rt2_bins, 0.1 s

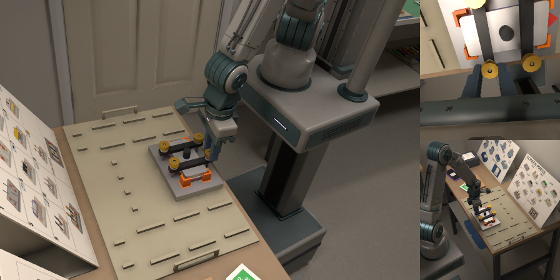R 409 148 81, 0 0 -100, -19 -98 0, 23. Base. Camera 879 689 746, -49 -57 -66, -83 54 14

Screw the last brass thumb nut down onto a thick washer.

0 128 128 128 128 128 86 254 128 128 128
